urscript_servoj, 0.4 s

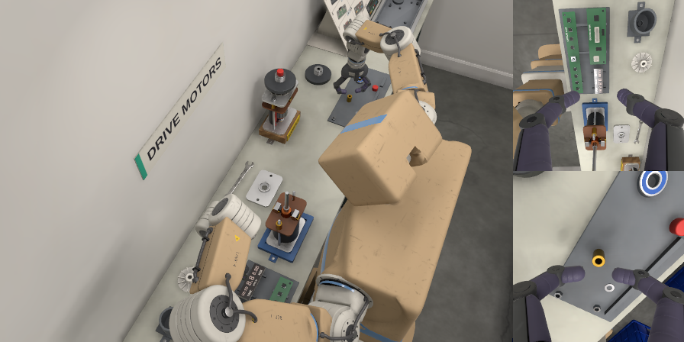R joints 92 72 -123 51 -64 21 -137, 288 -677 50, 0 1 -100, -86 -50 -1, 29, tips 0 -23 130, 0 23 130. L joints 144 32 -112 127 -69 39 4, 296 217 316, 0 0 -100, 100 1 0, 46, tips 0 31 146, 0 -31 146. Torso joints 489. Base. Camera 3 563 1388, 28 -49 -83, -89 -45 -4
servoj([1.6046, 1.2564, -2.1520, 0.8887, -1.1086, 0.3599, -2.3838]) # right
rq_move(195) # right
set_thumb([0.000, -0.023, 0.130]) # right
set_index([0.000, 0.023, 0.130]) # right
servoj([2.5132, 0.5540, -1.9556, 2.2100, -1.2024, 0.6882, 0.0762]) # left
rq_move(162) # left
set_thumb([0.000, 0.031, 0.146]) # left
set_index([0.000, -0.031, 0.146]) # left
set_torso([0.489])
set_base([0.000, 0.000, 0.0000])

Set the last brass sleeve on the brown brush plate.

servoj([1.5830, 1.2456, -2.1400, 0.8669, -1.0972, 0.3595, -2.3870]) # right
rq_move(196) # right
set_thumb([0.000, -0.024, 0.130]) # right
set_index([0.000, 0.024, 0.130]) # right
servoj([2.5143, 0.5529, -1.9551, 2.2083, -1.2033, 0.6908, 0.0753]) # left
set_base([0.000, 0.000, 0.0002])
